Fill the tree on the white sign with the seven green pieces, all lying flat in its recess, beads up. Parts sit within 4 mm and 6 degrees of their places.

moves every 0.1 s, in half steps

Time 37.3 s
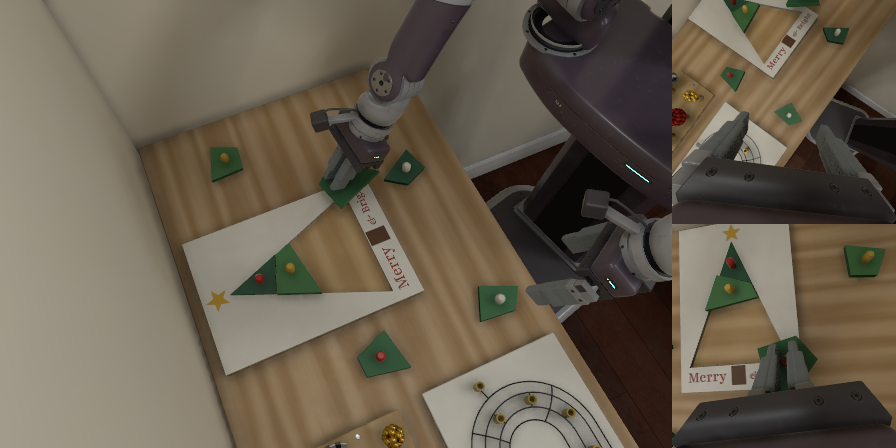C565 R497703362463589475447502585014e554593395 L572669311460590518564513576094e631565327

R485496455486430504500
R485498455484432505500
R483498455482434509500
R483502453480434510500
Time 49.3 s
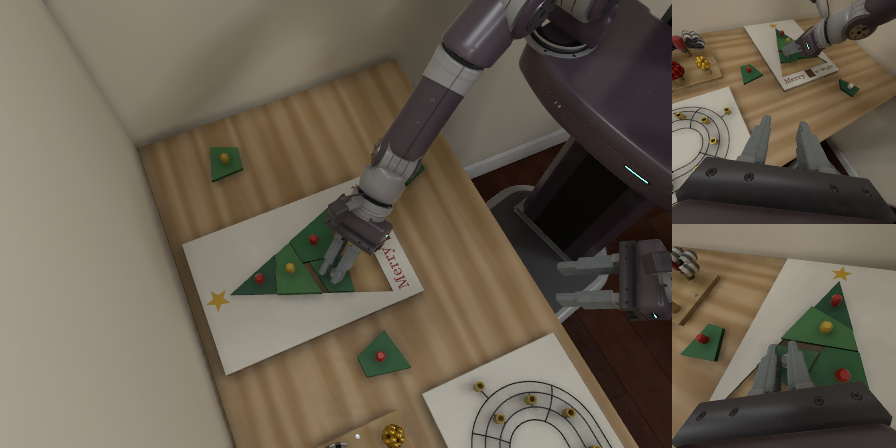C565 R496714323456569442420500561014e556621386 L579681309427566517522500598037e631576311

R489500501
R490498499
R492500500
R496500501
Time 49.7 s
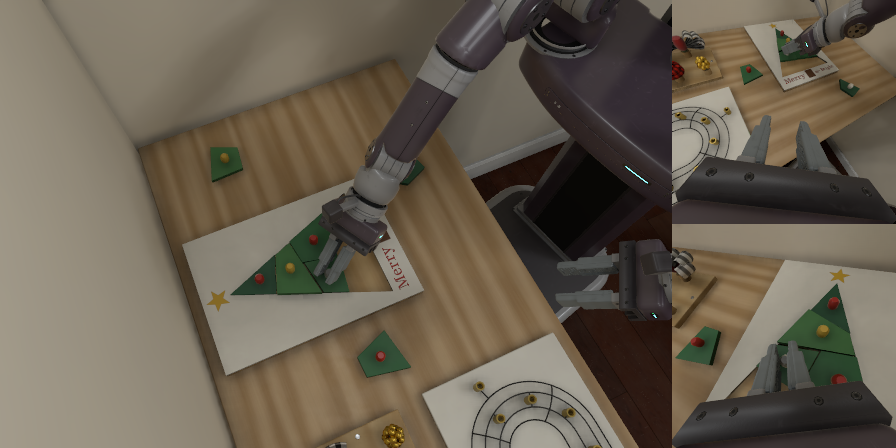C565 R494714323456569442421500561014e554622385 L579681309427566517522500598037e631576311

R500502500
R502500501
hold
hold
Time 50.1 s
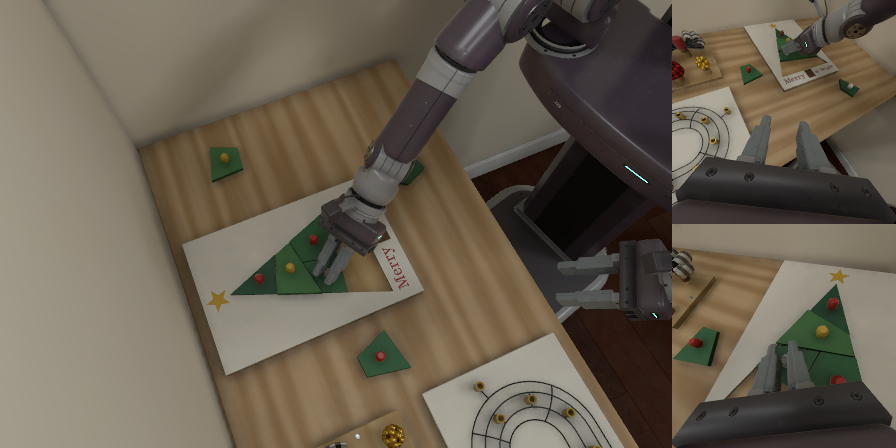C565 R493714323456569442421500561014e554622385 L579681309427566517522500598037e631576311

R502500501500500500522
hold
hold
hold
hold
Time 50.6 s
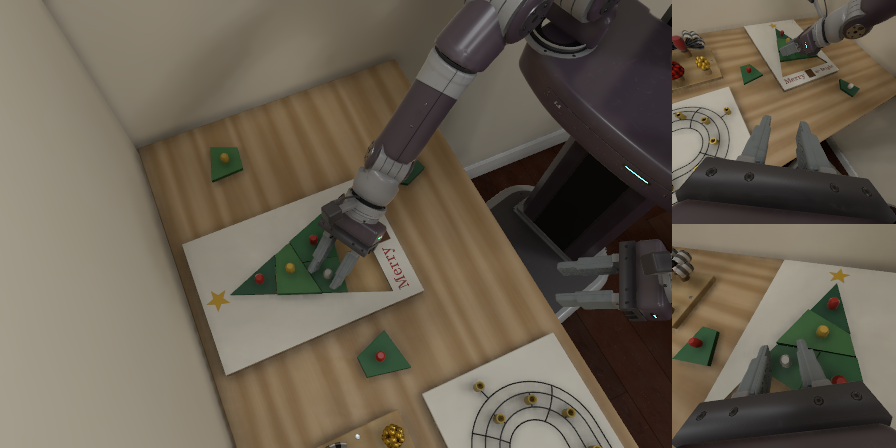C565 R494715323456569443421500561036e554622385 L579681309427566517522500598037e631576311

hold
R503476499
R508454494497498501500
R522442476494488505500
R541446456494478506500
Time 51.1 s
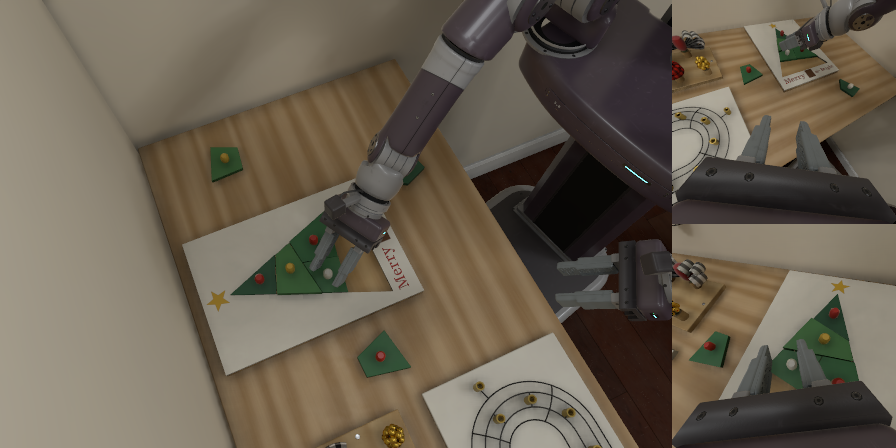C565 R495707321457567440419500558036e556617386 L579681309427566517522500598037e631576311

R557462432494468505500
R568480419495460503500
R568500417496460501500
R562510423496464499500
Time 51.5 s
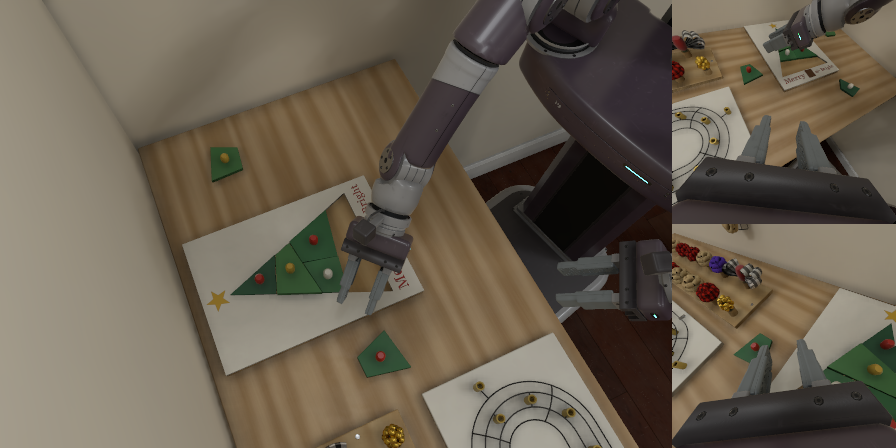C565 R508702305472564429407499536036e557614380 L579681309427566517522500598037e631576311

R546516441496472499500
R530518457496482499500
R514514475498490499500
R506510487
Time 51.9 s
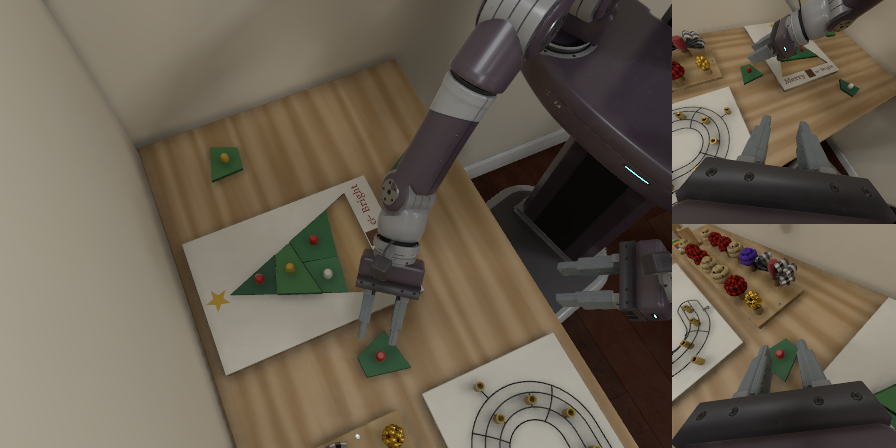C565 R515706295483563424402500522036e555618374 L579681309427566517522500598037e631576311

R501504496
hold
hold
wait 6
R507522483
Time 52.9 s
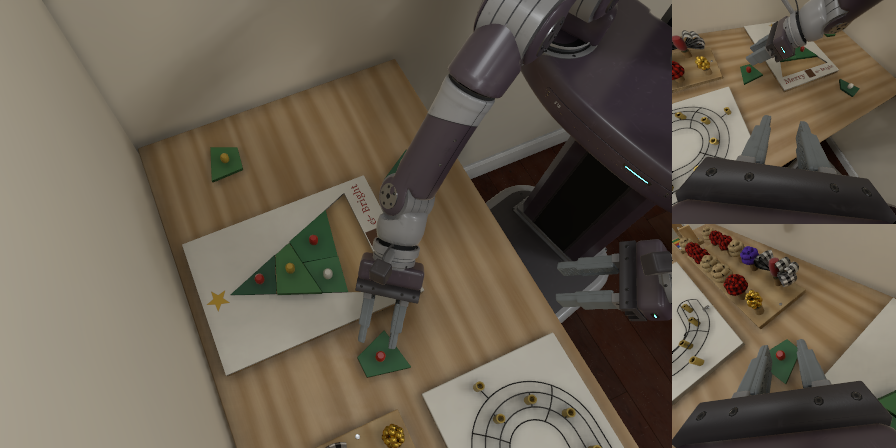C565 R515707294483563424402500522036e555619373 L579681309427566517522500598037e631576311

R512546468502502501500
R510550469
R504534480
R502518492
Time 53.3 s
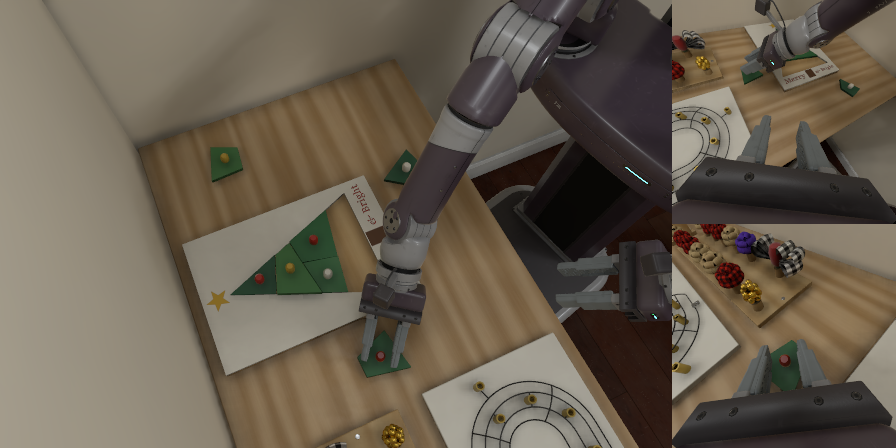C565 R516715289483564425403500522036e555628369 L579681309427566517522500598037e631576311

hold
hold
hold
R501498503500500500463
